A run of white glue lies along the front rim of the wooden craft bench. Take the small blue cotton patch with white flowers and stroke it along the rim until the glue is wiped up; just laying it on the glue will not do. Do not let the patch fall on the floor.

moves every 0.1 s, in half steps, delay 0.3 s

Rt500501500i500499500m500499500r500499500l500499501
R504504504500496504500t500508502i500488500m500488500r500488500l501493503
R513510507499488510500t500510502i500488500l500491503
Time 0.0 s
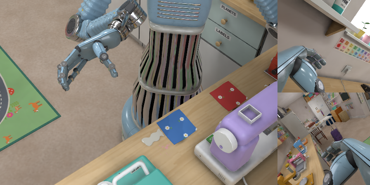C547 R469659408525532409403509477108t516523626i525655627m507655627r489656622l472656603e450687497 L606648401416535458454496589108t516477626i525345627m507345627r489344622l472344603e635685507

R519516510498480516500t500510500i500488500m500488500r500488500l500489501
R526522513496474521500t500511499i500488500m500488500r500488500l500489499
R528524513497472523500t500511499i500488500m500488500r500488500l500489499
R530524513499472522500t500509499i500488500m500488500r500488500l500489500e455476550
R530524513499472522500t500507499i500495500m500495500r500495500l500495500e455470544
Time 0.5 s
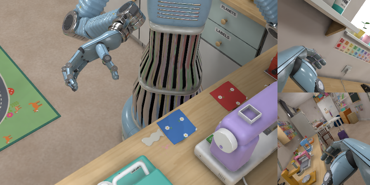C547 R472661410532534411406500466091t516534628i525641627m507641627r489642622l473644607e447687502 L606648401416535458454496589108t516477626i525345627m506345627r489344622l472344603e635686507

R528524513497472525500t500505500i500496500m500496500r500496500l500497500e459470541
R528524513497472525500t500505500e460468537
R530522513499470522500t500505500r500499500
R530522513499470522500t500501500
R529524511499472522500t500502500i500498500m500499500
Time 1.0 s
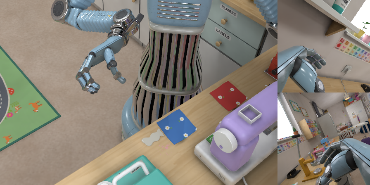C547 R481669413545541421421478443066t516545628i525628627m506628627r489629622l473631606e436681515 L606648401416535458454496589108t516477626i525345627m507345627r489344622l472344603e635686507

R529524511499472522500i500499500m500499500
R530522513497472523500t500503500i500499500
R530522513497472523500t500502500i500501500m500501500
R531522510499472524500m500501500e478466499
R531524510499472524500e479466492
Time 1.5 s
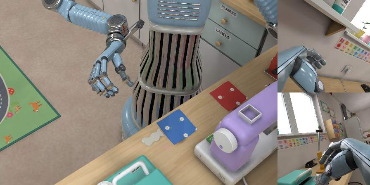C547 R489675417555550433443464427061t516549628i525626627m506627627r489628622l473631606e427672522 L606648401416535458454496589108t516477626i525345627m506345627r489344622l472344603e635686507

R529522511499472522500
R530522513499472522500
R532522512497472523500
R531522510497472523500
R531520510499472524500
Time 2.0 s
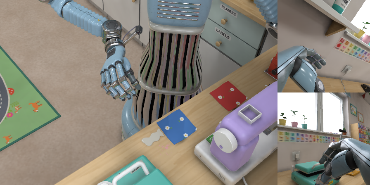C547 R499683421558563448477452415059t516551628i525627627m506627627r489628622l473631606e422664522 L606648401416535458454496589108t516477626i525345627m506345627r489344622l472344603e635685507

R531522510499472524500
R533522510499472522500
R529520511498474520500
R525516509498480518500
R517510508499486512500
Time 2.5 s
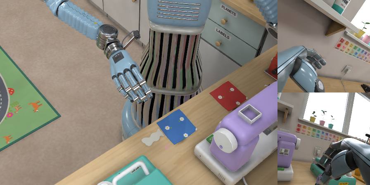C547 R507689424555574461508448415060t516551628i525627627m506627627r489628622l473631606e420659518 L606648401416535458454496589108t516477626i525345627m507345627r489344622l472344603e635685507

Re497488488
hold
hold
R502500498
R515504492505498507500
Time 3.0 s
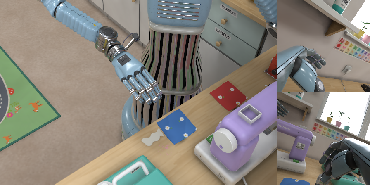C547 R512693427550580469529450418060t516551628i525627627m506627627r489628622l473631606e419656513 L606648401416535458454496589108t516477626i525345627m506345627r489344622l472344603e635685507

R531512486508496517500
R542518481513494525500
R550520480515492528500
R552520480516492532500
R552522480516492532500
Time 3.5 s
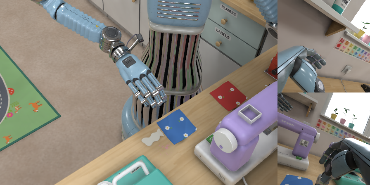C547 R517696425544586473534456417060t516551628i525627627m506627627r489628622l473631606e419653505 L606648401416535458454496589108t516477626i525345627m506345627r489344622l472344603e635685507

R552522480516490532500e554458391
R552522480516490530500e564454394
R552524478516492530500e571462405
R548528480515492528500
R535534488511494521500
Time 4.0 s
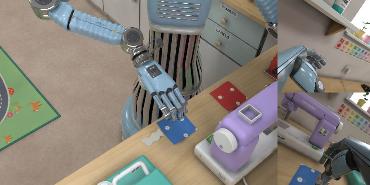C547 R530703419518598490550481416060t516551628i525627627m506627627r489628622l473631606e429644476 L606648401416535458454496589108t516477626i525345627m507345627r489344622l472344603e635686507

R519540494505498509500
R506538497
R500532500500500500500
R500518500
hold
